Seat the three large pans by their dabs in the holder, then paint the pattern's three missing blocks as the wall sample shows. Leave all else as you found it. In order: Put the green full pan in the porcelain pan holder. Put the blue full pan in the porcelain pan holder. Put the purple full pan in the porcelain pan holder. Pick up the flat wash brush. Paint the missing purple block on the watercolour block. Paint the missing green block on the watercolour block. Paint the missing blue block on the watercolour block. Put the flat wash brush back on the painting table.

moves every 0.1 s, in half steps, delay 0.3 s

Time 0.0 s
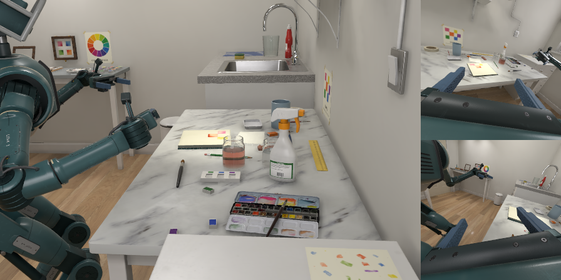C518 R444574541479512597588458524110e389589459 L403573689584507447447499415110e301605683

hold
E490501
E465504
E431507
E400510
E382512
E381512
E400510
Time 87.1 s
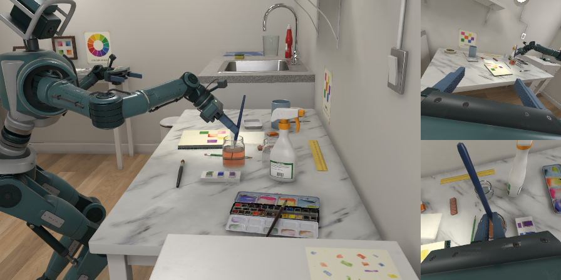C518 R521592568570571497496500400010e432560514 L409573730584507446446499416110e308605724

R501500527
R501500510
R498500471
R498500478
R500500508
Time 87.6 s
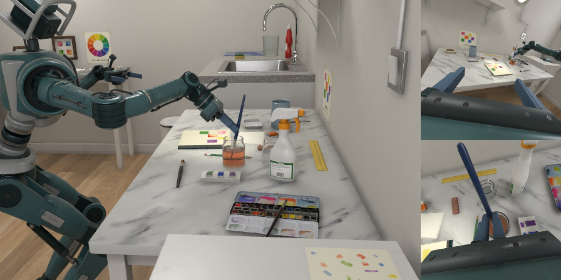C518 R521592570570571497496500400010e434560515 L409573730584507446446499416110e308605724

R501500518
hold
hold
hold
R500488500
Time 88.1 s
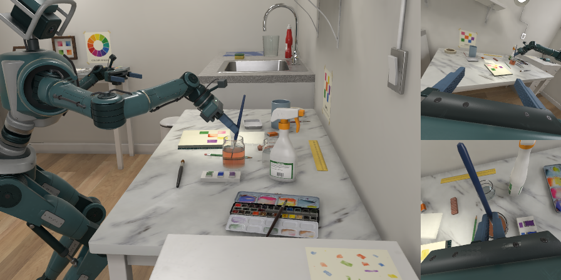C518 R521592569570571497496500400010e433560514 L409573730584507446446499416110e308605724

R500474500
R500450500
R500430500
R501418502
R504418501
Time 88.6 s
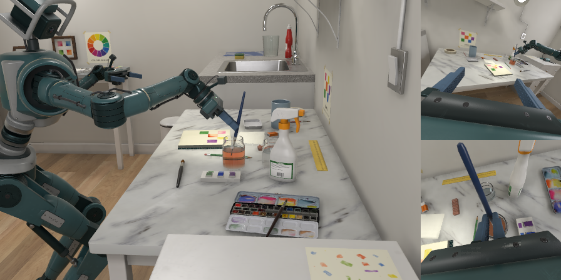C518 R521588569570571497496500400010e433560514 L409573730584507446446499416110e308605724

R523440500
R544466500e525484531
R569490504499500498500
R588504505
R599512506
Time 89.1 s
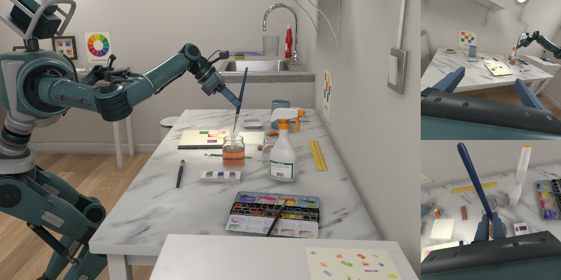C518 R523571569570571497496500400010e436555518 L409573730584507446446499416110e308605724

R599514504
R580524503
R556538501
R531560500
R513576501
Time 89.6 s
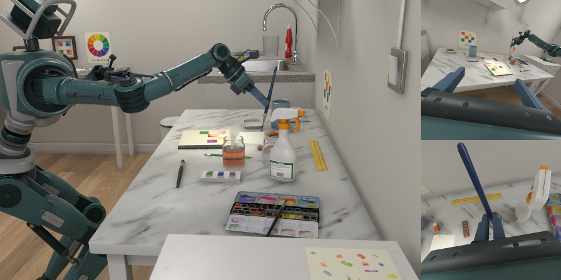C518 R548571570570571497496500400010e446554534 L409573730584507446446499416110e308605724

R502582499
R500576500
R500558500
R500536500
R499516504
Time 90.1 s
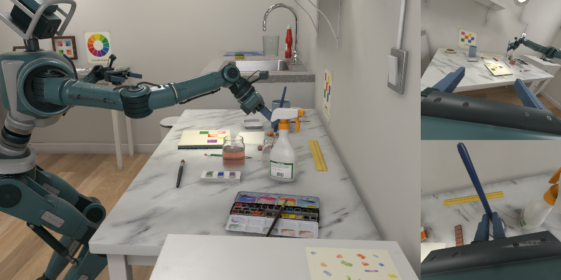C518 R553589571571571497496500400010e448559539 L409573730584507446446499416110e308605724

R500504506
R499500498
R498500486
R499500490
R501500502
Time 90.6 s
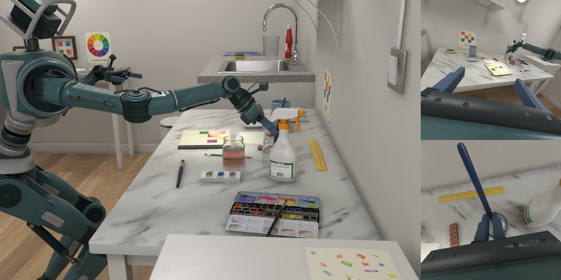C518 R554596571571571497496500400010e447563539 L409573730584507446446499416110e308605724

R500498508
hold
hold
hold
R500488500
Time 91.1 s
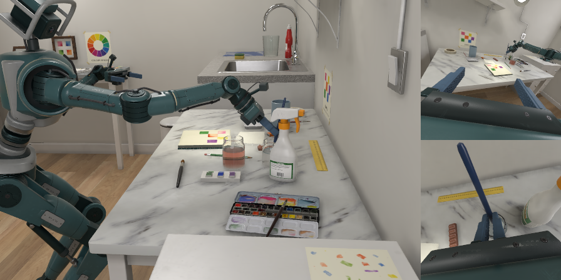C518 R553595570571571497496500400010e447563539 L409573730584507446446499416110e308605724

R500470500
R500442500
R500420500
R498414501
R493424496
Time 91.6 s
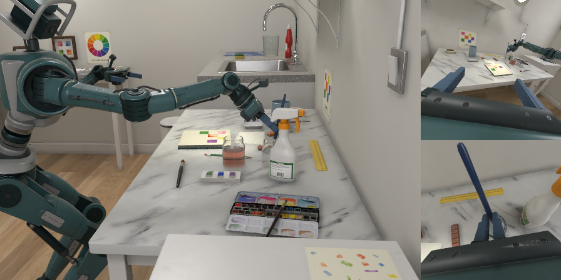C518 R553591570571571497496500400010e447562539 L409573730584507446446499416110e308605724

R477456484499500502500
R458488468
R437516453501500504500
R420532443502500506500
R410540437500500508500
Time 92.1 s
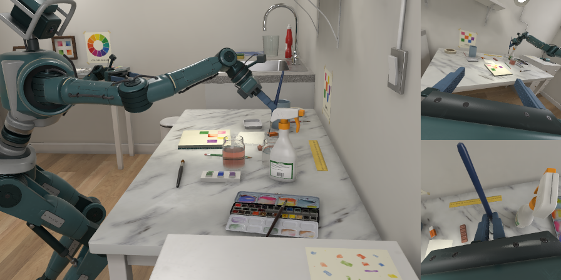C518 R550574568570571497496499400010e448555538 L409573730584507446446499416110e308605724

R408542436500500508500
R410542436502500508500
R413542439502500506500
R426544450500500506500
R444546461
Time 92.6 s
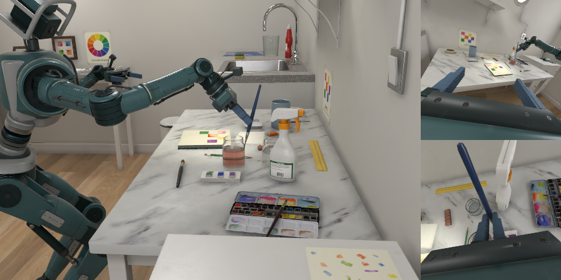C518 R530581554567574497496499400010e433558514 L409573730584507446446499416110e308605724

R469544477
R487536491501500502500
R498520499
hold
R500500500
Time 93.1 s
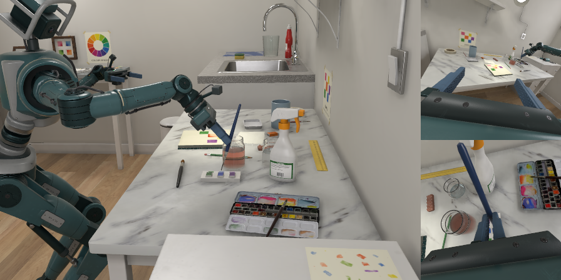C518 R513594542564577497496499400010e417555500 L409573730584507446446499416110e308605724

hold
hold
R500502500
R500506500
R500508500
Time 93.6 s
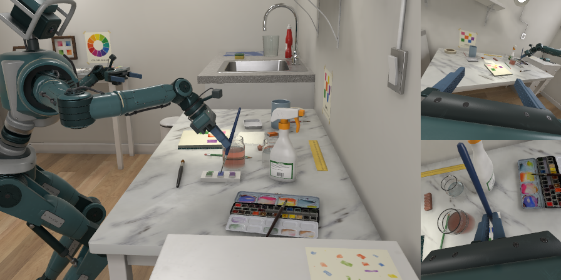C518 R513595542564577497496500400010e417555500 L409573730584507446446499416110e308605724

R500508500
R500508500
R500508500
R500500500
hold
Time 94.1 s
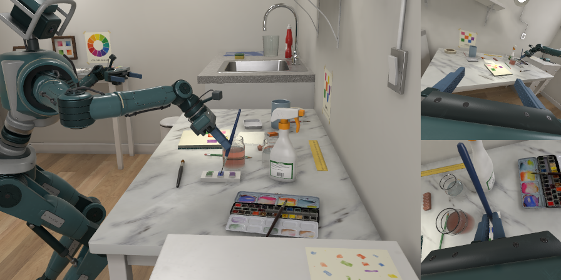C518 R513597542564577497496500400010e417555500 L409573730584507446446499416110e308605724

hold
hold
hold
hold
R502500506
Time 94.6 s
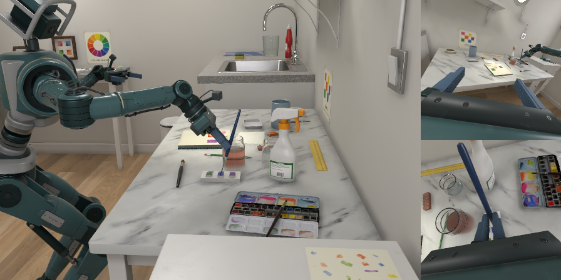C518 R513597542564577497496500400010e417555500 L409573730584507446446499416110e308605724

R502500508
R499500498
R499500488
R499502496
R503502510
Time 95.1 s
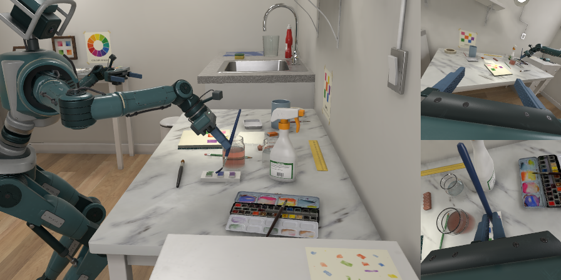C518 R513597543564577497496499400010e417555501 L409573730584507446446499416110e308605724

R501500504
R499500490
R498500494
R501502510
R502500506
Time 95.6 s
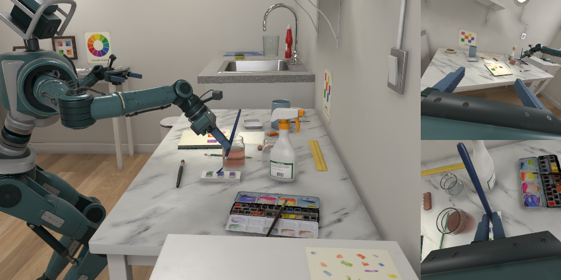C518 R513597543564577497496499400010e417555500 L409573730584507446446499416110e308605724

R499500490
R500500494
R503502510
R503502510
R499500498
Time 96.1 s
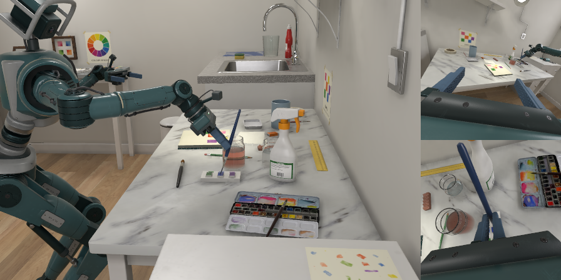C518 R513597542564577497496500400010e416555500 L409573730584507446446499416110e308605724

hold
hold
hold
R500488500
R499474502
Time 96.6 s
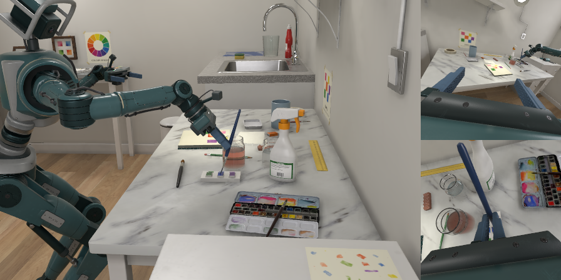C518 R513597543564577497496500400010e417555500 L409573730584507446446499416110e308605724

R491460519
R481456538
R468460565
R457470584
R451476594
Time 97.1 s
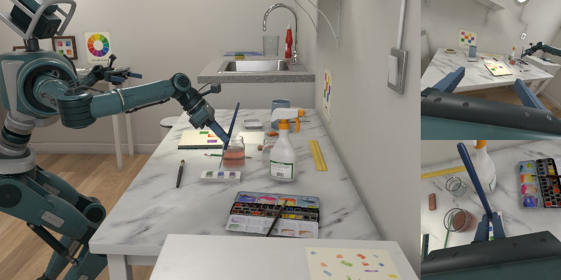C518 R512591545564577497496500400010e417555500 L409573730584507446446499416110e308605724

R452476596
R452478598
R455482599e554510552
R461488602e559506565
R469494606
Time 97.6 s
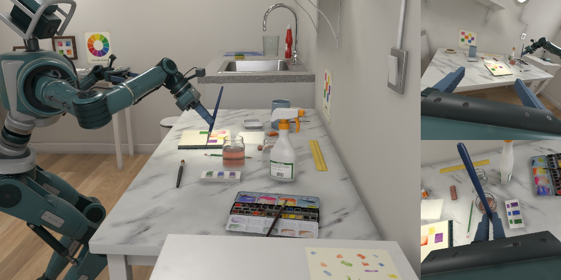C518 R500583568564577497496499400010e425557506 L409573730584507446446499416110e308605724

R478500610
R484506610
R493514610
R500520608
R505524609
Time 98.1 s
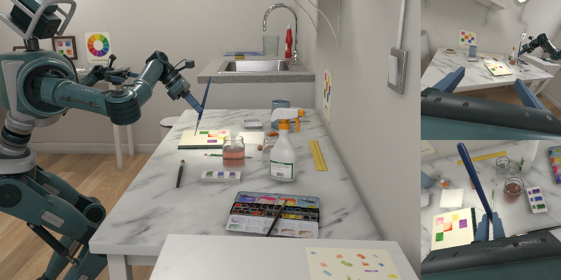C518 R491581596564577497496499400010e441560525 L409573730584507446446499416110e308605723

R507526608e524494597
R509526608e518484595
R511526601e510490591
R508534583
R506540559
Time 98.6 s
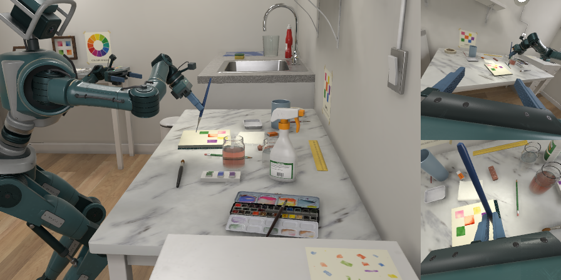C518 R492586623564577496495499400010e451562552 L409573730584507446446499416110e308605724

R503536532
R501530510
R501518502
hold
hold
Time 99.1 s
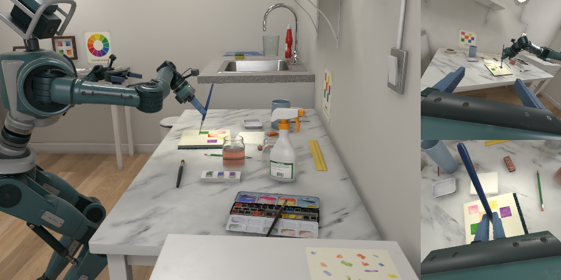C518 R494595642564577497496499400010e452563569 L409573730584507446446499416110e307605723

R499500498
hold
R498502499
R498506499
R498508499
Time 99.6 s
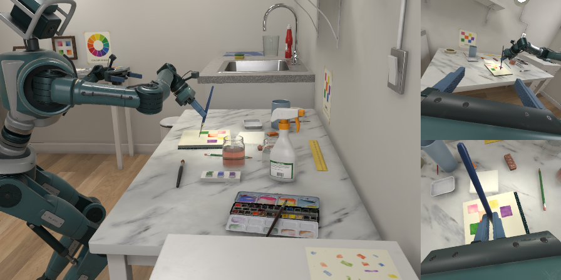C518 R494597642564577497496499400010e452564569 L409573730584507446446499416110e308605723

R500508500
R500506500
R500506500
R500500500
hold
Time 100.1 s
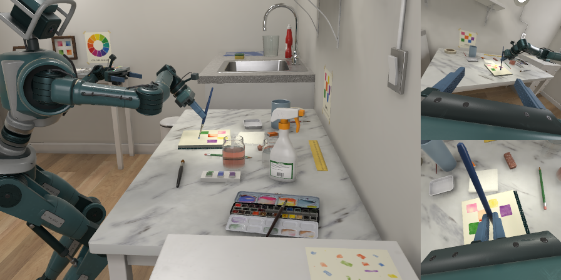C518 R493598642564577497496499400010e452565569 L409573730584507446446499416110e308605723

hold
hold
hold
hold
R498500501501500498500
